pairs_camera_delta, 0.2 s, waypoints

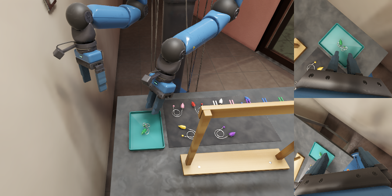R -193 -56 651, 3 83 56, -72 -37 59, 94. L 20 37 661, -27 83 49, -57 -55 61, 28. Camera 617, -3 -65 -76

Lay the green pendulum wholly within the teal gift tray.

R: position x=+0 y=+0 z=+0 | L: position x=+10 y=-32 z=-20 rotation rx=+0.1 ry=+0.1 rz=-0.1
